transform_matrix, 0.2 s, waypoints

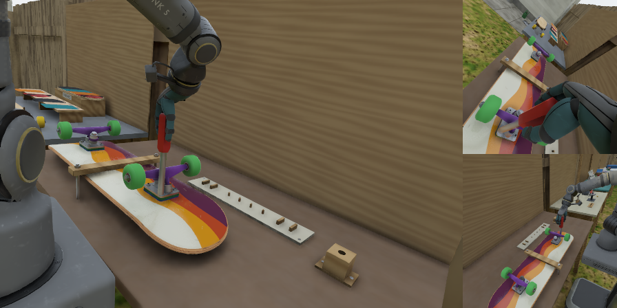R 367 99 236, -1 -1 -100, 28 96 -1, 38, tips 13 14 105, 18 64 105, 4 65 105. Base. Camera 33 -398 377, 72 64 -28, 68 -72 14
matrix: -0.961 0.276 -0.012 0.367 0.276 0.961 -0.011 0.099 0.008 -0.014 -1.000 0.236; gripper: 0.038; thumb: 0.013 0.014 0.105; index: 0.018 0.064 0.105; middle: 0.004 0.065 0.105
base: 0.000 0.000 0.000

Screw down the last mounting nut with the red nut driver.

matrix: -0.934 -0.358 0.010 0.368 -0.358 0.934 -0.004 0.098 -0.008 -0.008 -1.000 0.235; gripper: 0.039; thumb: 0.013 0.013 0.105
